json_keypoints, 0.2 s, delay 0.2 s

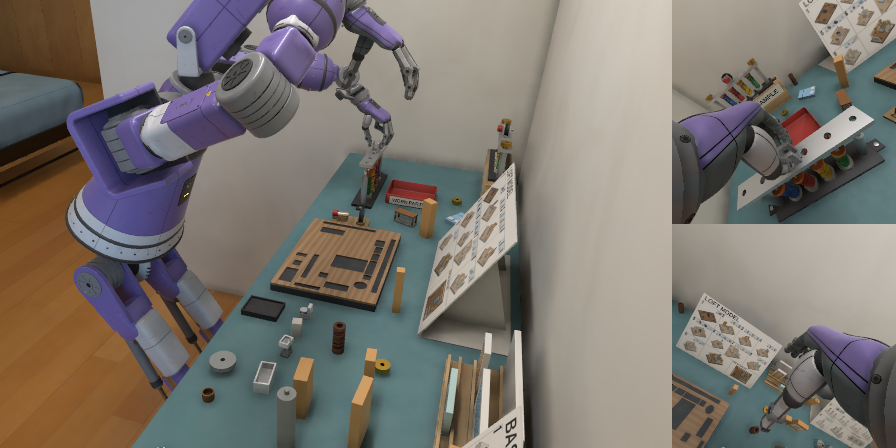R 462 -25 1304, 0 0 -100, 100 0 0, 96, tips 15 -12 123, 21 106 124, 4 106 125, -13 107 122. L 355 618 965, 4 0 -100, -100 4 -4, 19, tips 15 -30 124, 24 -65 125, 6 -64 124, -10 -44 55. Base. Camera 642 -1011 1552, -21 86 -47, 96 27 6
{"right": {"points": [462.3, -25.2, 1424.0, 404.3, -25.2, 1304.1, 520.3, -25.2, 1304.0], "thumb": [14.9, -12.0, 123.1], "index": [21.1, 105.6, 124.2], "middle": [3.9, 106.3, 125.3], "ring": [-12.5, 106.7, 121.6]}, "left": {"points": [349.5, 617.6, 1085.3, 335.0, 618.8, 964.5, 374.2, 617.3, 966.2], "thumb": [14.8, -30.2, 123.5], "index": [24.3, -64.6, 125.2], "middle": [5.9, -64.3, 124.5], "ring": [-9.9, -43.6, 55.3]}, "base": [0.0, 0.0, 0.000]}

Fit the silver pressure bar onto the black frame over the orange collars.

{"right": {"points": [461.9, -26.0, 1424.0, 403.9, -25.9, 1304.0, 519.9, -25.9, 1304.0]}, "left": {"points": [346.5, 618.2, 1079.7, 340.6, 618.2, 959.2, 364.8, 617.0, 960.5], "thumb": [16.8, -53.0, 114.8], "index": [22.3, -51.8, 121.2], "middle": [5.7, -52.5, 119.0], "ring": [-9.9, -43.7, 55.3]}}
